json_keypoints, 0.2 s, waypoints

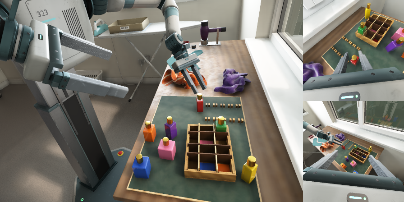R 475 -160 459, 36 71 -60, 74 -61 -27, 128. L 516 311 134, 59 -29 -76, -45 -89 0, 42. Camera 775 -442 636, -49 67 -56, 85 50 -15
{"right": {"points": [431.1, -245.4, 531.7, 420.0, -114.9, 479.5, 529.5, -205.8, 438.8]}, "left": {"points": [445.2, 345.7, 225.1, 501.7, 282.8, 134.5, 529.4, 338.3, 134.5]}}

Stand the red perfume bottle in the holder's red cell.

{"right": {"points": [431.2, -245.4, 531.5, 420.1, -114.9, 479.5, 529.6, -205.7, 438.7]}, "left": {"points": [445.2, 344.8, 203.0, 501.7, 281.8, 112.4, 529.4, 337.3, 112.4]}}
